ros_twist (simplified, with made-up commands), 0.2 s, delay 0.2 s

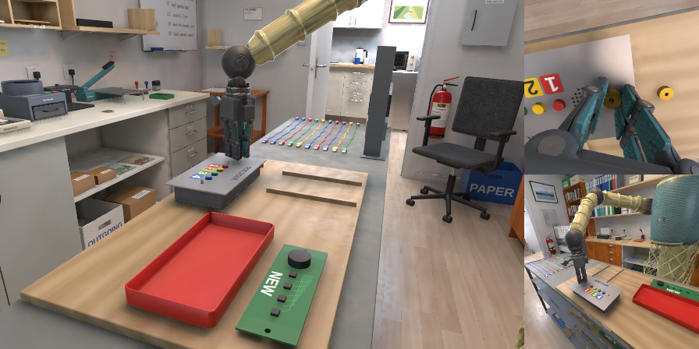R 870 -37 88, 1 0 -100, -14 -99 0, 21. Camera 235 671 367, 57 -74 -34, -78 -62 3

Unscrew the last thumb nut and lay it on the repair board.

twist: {linear: {x: 0.000, y: 0.000, z: -0.004}, angular: {x: -0.02, y: 0.04, z: 1.95}}
gripper: {position: 0.017}
